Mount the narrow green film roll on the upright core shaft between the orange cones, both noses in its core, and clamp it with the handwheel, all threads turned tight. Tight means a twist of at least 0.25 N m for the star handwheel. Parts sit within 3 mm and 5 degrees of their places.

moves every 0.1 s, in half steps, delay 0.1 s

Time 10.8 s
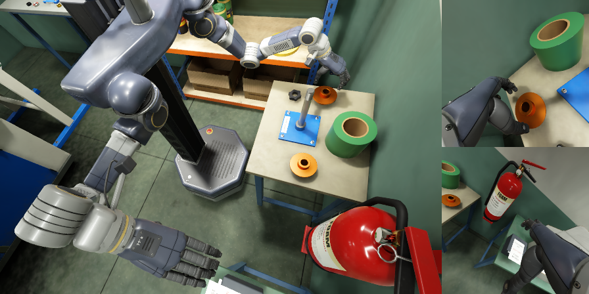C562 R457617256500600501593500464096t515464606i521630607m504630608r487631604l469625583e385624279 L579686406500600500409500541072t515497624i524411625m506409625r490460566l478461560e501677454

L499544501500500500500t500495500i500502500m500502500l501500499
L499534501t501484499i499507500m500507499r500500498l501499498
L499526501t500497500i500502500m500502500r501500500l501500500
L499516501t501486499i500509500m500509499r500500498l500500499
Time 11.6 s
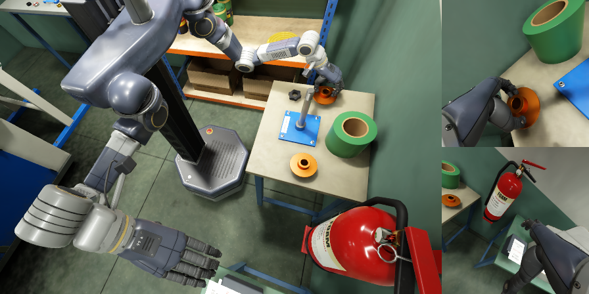C562 R457617256500600501593500464096t515464606i521630607m504630608r487631604l469625583e385624279 L579695406500600500409500541054t515487624i523419625m506419625r490460566l479461560e497680454

R501498507501498499500t500505505i500495505m500495505r500495505l502496504 L499500501t500489500i500510500m500509500
R505498514504498496500 Lt500487500i500512500m500512500
R508500523509496494500t500504504i500495504m500495504r500495504l501496504 L499502501t500488500i500512500m500512500
R512500530511494495500t500503502i500497502r500497502 Lt500499500i500501500m501500500
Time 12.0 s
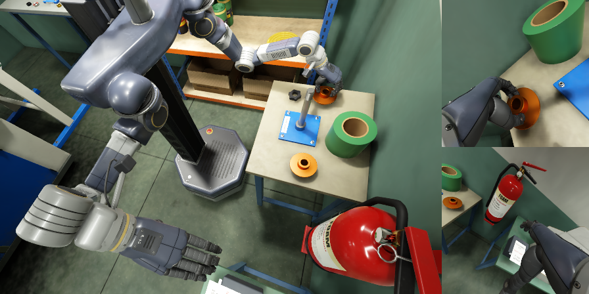C562 R458617259502600504594499466096t515468611i521625611m504625613r487626609l471619591e385625279 L579695406500600500409500541038t515480625i524427626m506427626r490460566l479461560e497680454

R516498537514492492500t500504502i500496502m500497501 L497504503t501487497i499506498m500504498r500500498l500500499
R519498543516490490500t501500500i500499501m500499501 L499506504t503474492i498511497m500510496r500500497l501500497
R519500546517490489500t500502501i500498501m500498501 Lt504467489i498516496m499515495
R522500546519490488500t500509505i500495502m500496501e508524500 L500504503t503469489r500500497l501499497
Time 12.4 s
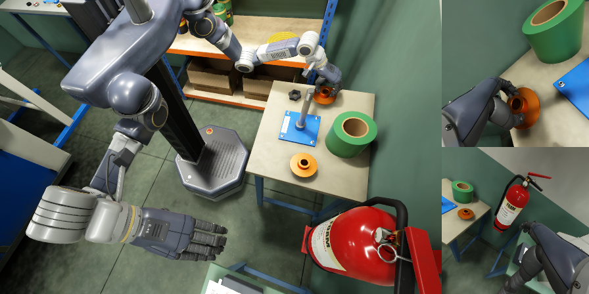C562 R462617268508598516596496473096t515470612i521622613m504623614r487624610l472617592e388629278 L579695406500600500409500541036t515478624i524426625m506427625r490460564l479461557e497680454

R523500547519488488500t500500501i500500501m500499500 L499492501t503468489i498518495m500516495r500500497
R523500547517488489500t500504502i500498501m500499500 L499470501r500500497l500500498
R522500546517490489500t500495497i500504498m500503499 L490450501494500506500r500500497l500500498
R519500546519490488500 L476440504486500517500
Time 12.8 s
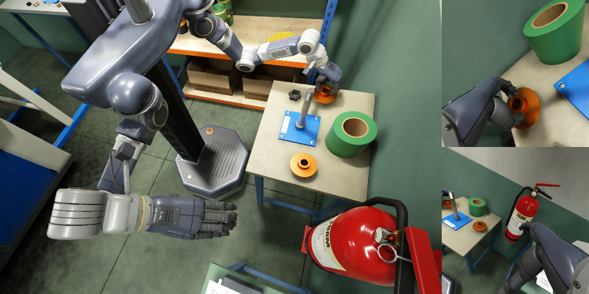C562 R468617278515594530598491480096t515474615i521620614m504621615r487624610l472617592e391635278 L578690406498600499409499541036t515478624i524427625m506427625r490460560l479460555e499678454

R518502547519490488500 L465442504480500525500r500499497l500499498
R520502547519490490500i500501500e514528503 L462450504477500528500
R522502546520488489500e517526503 L460460502478500529500
R522502546519488488500 L459464504478498529500r499499499l500499498
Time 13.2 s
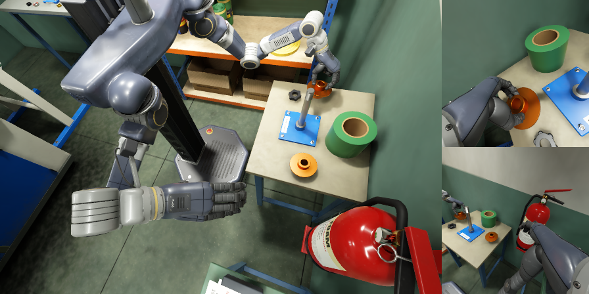C562 R473618288520587545598485486096t515470613i521623613m504623614r487624610l472617592e395641279 L569680406478596483410487542036t515478624i524427625m506427625r490459558l479459553e503675454

R522502546519490488500 L459464504477500531500e511490506
R520502547517490489500 L459462504477500531500e510490507
R520502547517490489500 L459464504477500531500r500499499
R522502546519490488500 L459466504477500531500
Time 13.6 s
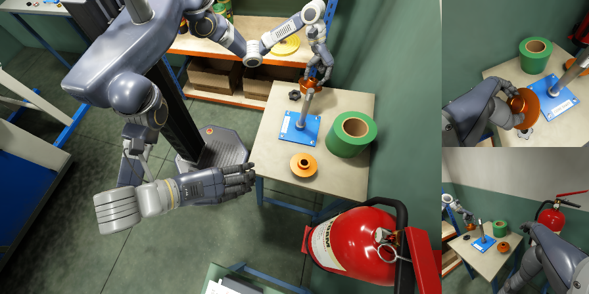C562 R479618299523578558597478492096t515470612i521623613m504623614r487624610l471617592e399649280 L559672406457584467414474545036t515478624i524427625m506427625r490458557l478458551e505674455

R521502544519490488500 L459466501476500529500e501496516
R522502546517490489500 L459464501477500528500e498494533
R522502546517490489500 L459466504478500529500e495494535
R522502546519488488500 L458466502477500531500e491498531
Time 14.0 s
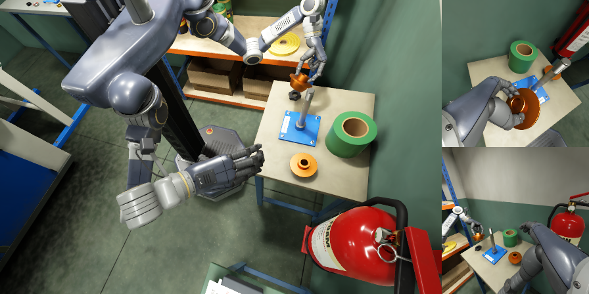C562 R484618309524567570595470496096t515470613i521623613m504623614r487624610l471617592e405657284 L549664405440566454421464550036t514478624i523427625m506427625r490458556l478458551e504673460

R522502546519488488500 L458466499477500531500e487500529
R522504546517490489500 L459468495477500531500e485500528
R522504546519490490500 L462468490477500531500e484502527
R520502547519490490500 L465468484476500529500e486502522
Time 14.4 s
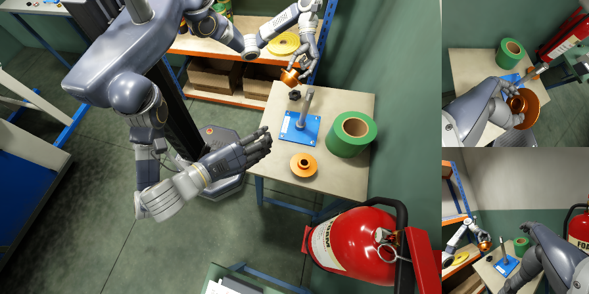C562 R489619320523555581593463499096t515470613i521623613m504623614r487624610l471617592e410665289 L540657403428542445430455556036t514478624i523427625m506427625r490458556l478458551e501673466

R522502546519490488500 L469466477476500529500e486502520
R522504546519490488500 L471466470477500531500e487502515
R522504546517490489500 L472468466477500531500e484508504
R522504546517490489500 L472468466476498529500e483516488
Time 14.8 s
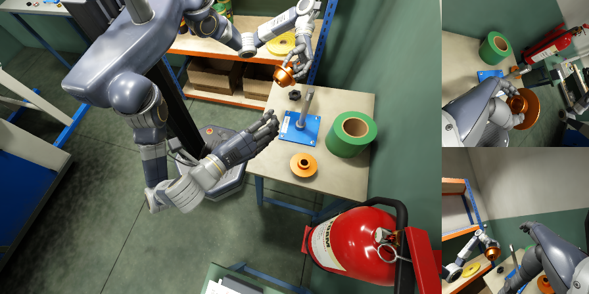C562 R495619330520541589589455501096t515470613i521623613m504623614r487624610l471617592e416673295 L533649397422514439441451565036t514478624i523427625m506427625r490458556l478458551e498674469

R522502546519490488500 L474468464476498529500
R523502547519490488500 L474468464476500529500t505468489r500499499
R523504547517490489500 L471468464476500529500
R522504546517490489500 L471468464477500531500
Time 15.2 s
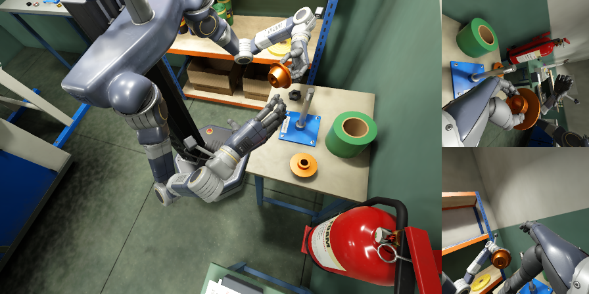C562 R500619341515527595585447501096t515470613i521623613m504623614r487624610l471618592e421679304 L528641389422486439452452573036t514478624i523427625m506427625r490457556l478458551e493679464

R522504546517490489500e515518533 L471468464477500531500
R523504547520490489500e514516531 L469468463476500529500
R522504546520490489500e516516531 L469468463477498528500
R522502543517490489500e519514529 L469468463478500529500
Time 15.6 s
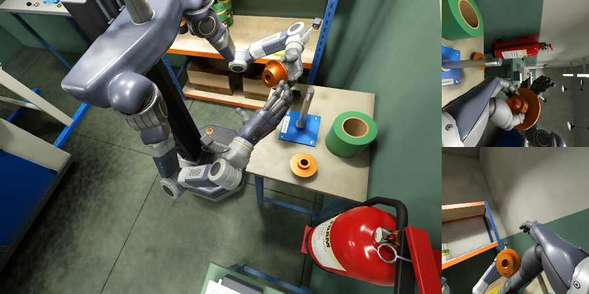C562 R505620351509511599580440500096t515470613i521623613m504623614r487624610l471618592e425683311 L522633380429458443462455581036t514478624i523427625m506427625r490457556l478458551e486684457

R521502539514492489500 L471468464478500529500
R516502534511494492500 L472470466478500527500
R511502526509496494500 L476474473483500522500
R507500518507496496500 L482482481488498517500
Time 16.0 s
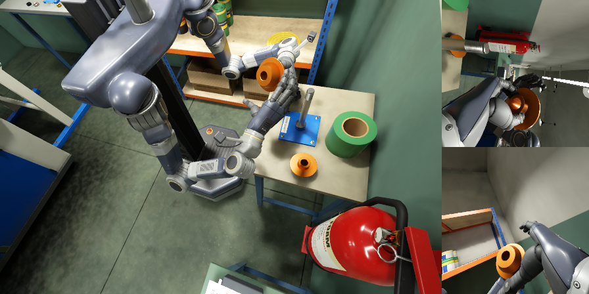C562 R509620358504502600576435498096t515470613i521623613m504623614r487624610l471618591e428685316 L517626373439437452470461587036t515478624i523427625m506427625r490457556l478458551e478688452

R503500511 L487488490493498510500
hold
hold
hold
hold
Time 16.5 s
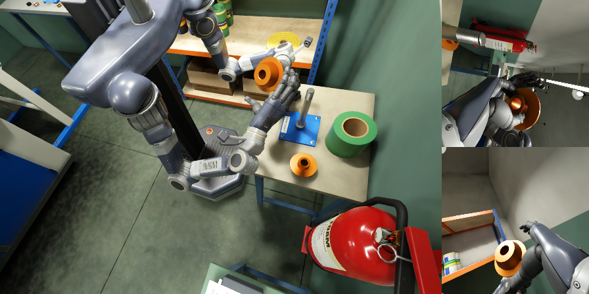C562 R510620359503500600575434498096t515470613i521623613m504623614r487624610l471618591e429685316 L516625372442433453471463588036t515478624i523427625m506428625r490457556l478458551e476689451

R499498501501500499500 L497498500
R496496501
R496496501500500500500
hold
hold
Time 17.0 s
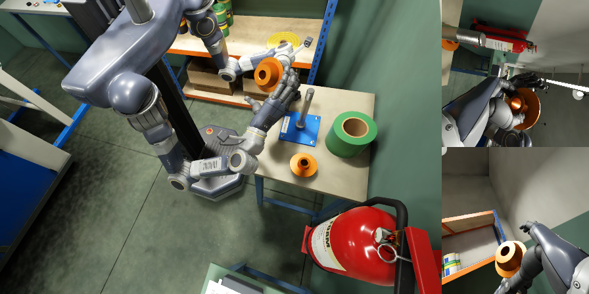C562 R510620360503500600575434498096t515470613i521623613m504623614r487624610l471618591e429685316 L516625372442433453471463588036t515478624i523427625m506428625r490457556l478458551e476689451

R497498517t500503503i500494505m500496504r500495504l501495505 Lt505468489i499518496m499515495
R498498533497502500500t500509506i500487509m500489508r500488509l501488510
R498498547497504500500t500510506i500486509m500488508r500488508l501488509
R498498549497504500500t500508505i500484508m500487508r500487507l500490507
